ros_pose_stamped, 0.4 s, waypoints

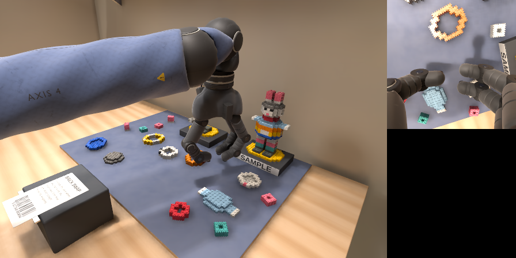R 789 -374 64, 4 1 -100, 91 -42 3, 20, tips 0 -22 159, 15 21 161, -15 20 160. Base. Camera 416 -639 356, 67 60 -43, 68 -74 2
pose: {position: {x: 0.7891, y: -0.3738, z: 0.0642}, orientation: {x: 0.841, y: 0.541, z: 0.021, w: 0.007}}
gripper: {position: 0.0199}
thumb: {thumb_x: 0.0000, thumb_y: -0.0219, thumb_z: 0.1588}
index: {index_x: 0.0152, index_y: 0.0208, index_z: 0.1606}
middle: {middle_x: -0.0152, middle_y: 0.0202, middle_z: 0.1600}
base: {forward: 0.0000, left: 0.0000, turn_left: 0.000}

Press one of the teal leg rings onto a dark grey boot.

pose: {position: {x: 0.6773, y: -0.4755, z: 0.0491}, orientation: {x: 0.916, y: 0.401, z: 0.000, w: 0.003}}
gripper: {position: 0.0193}
thumb: {thumb_x: 0.0000, thumb_y: -0.0223, thumb_z: 0.1581}
index: {index_x: 0.0152, index_y: 0.0206, index_z: 0.1606}
middle: {middle_x: -0.0152, middle_y: 0.0200, middle_z: 0.1603}
base: {forward: 0.0000, left: 0.0001, turn_left: 0.000}
